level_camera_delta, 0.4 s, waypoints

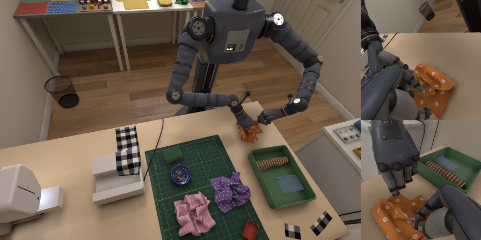R 474 863 612, 36 91 23, 58 -2 -81, 0, tips 15 36 125, 17 50 125, 7 45 63, -10 43 56, -22 42 51. L 573 852 623, -2 99 -10, 97 0 -22, 18, tips 15 -23 125, 15 -70 125, 6 -44 74, -10 -40 66, -22 -39 59. Base. Camera 1677, 6 81 58, 100 -8 0

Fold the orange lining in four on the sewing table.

R488498503506510494500t503527489i505477488m500500500l500500500 L486521497500500500499t500500500i500500500m500500500r500500500l501500500 B500500500
